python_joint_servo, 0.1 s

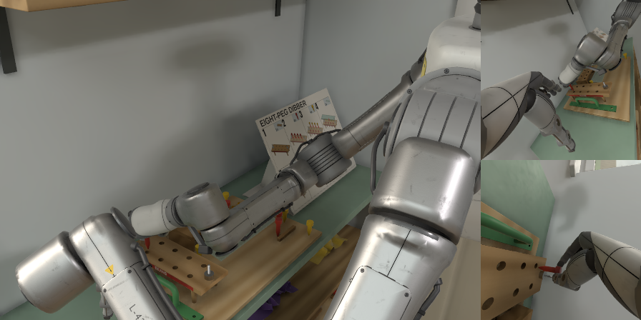R joints 43 5 -71 76 -18 -75 25, 663 73 127, 55 -54 -64, 71 71 0, 6, tips 16 34 134, 17 66 136, 7 48 72, -11 45 64. L joints 4 45 3 118 85 -69 -31, 533 311 219, 12 -34 -93, -55 76 -34, 104, tips 9 10 133, 25 -112 135, 7 -113 135, -11 -113 131. Torso joints 902. Camera 44 778 759, 42 -79 -44, -88 -48 2
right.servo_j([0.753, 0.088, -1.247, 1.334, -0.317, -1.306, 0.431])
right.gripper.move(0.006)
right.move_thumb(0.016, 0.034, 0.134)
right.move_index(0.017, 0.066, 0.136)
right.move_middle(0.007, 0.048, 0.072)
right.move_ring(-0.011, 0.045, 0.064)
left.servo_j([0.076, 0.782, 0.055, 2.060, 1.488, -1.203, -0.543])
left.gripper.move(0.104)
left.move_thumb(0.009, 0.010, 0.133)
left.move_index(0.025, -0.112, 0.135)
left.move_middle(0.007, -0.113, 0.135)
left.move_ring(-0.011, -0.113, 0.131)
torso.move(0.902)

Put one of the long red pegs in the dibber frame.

right.servo_j([0.756, 0.089, -1.243, 1.339, -0.312, -1.310, 0.426])
right.gripper.move(0.003)
right.move_thumb(0.016, 0.035, 0.134)
right.move_index(0.017, 0.065, 0.136)
